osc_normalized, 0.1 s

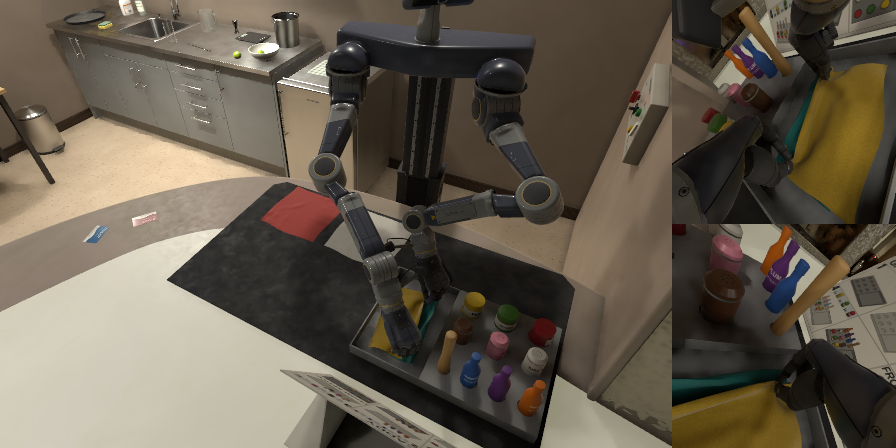R 608 143 30, 0 0 -100, 66 75 0, 0, tips 15 38 123, 17 53 124, 7 45 63, -10 43 56, -22 42 51. L 432 157 29, 0 0 -100, -69 -73 0, 0, tips 13 -37 124, 17 -51 124, 7 -45 63, -10 -43 56, -22 -42 51. Base. Camera 1193 233 989, -67 -31 -67, -38 92 -4

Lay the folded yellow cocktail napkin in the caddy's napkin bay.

[-0.001, -0.004, 0.002, 0.000, 0.000, 0.000, 1.00, 0.000, 0.000, 0.000, 0.000, 0.000, 0.000, 0.000, 0.000, 0.000, 0.000, 0.000, 0.000, 0.000, 0.000, 0.000, 0.002, -0.002, 0.000, 0.000, 0.000, 0.000, 1.00, 0.000, 0.000, 0.000, 0.000, 0.000, 0.000, 0.000, 0.000, 0.000, 0.000, 0.000, 0.000, 0.000, 0.000, 0.000, 0.000, 0.000, 0.000]
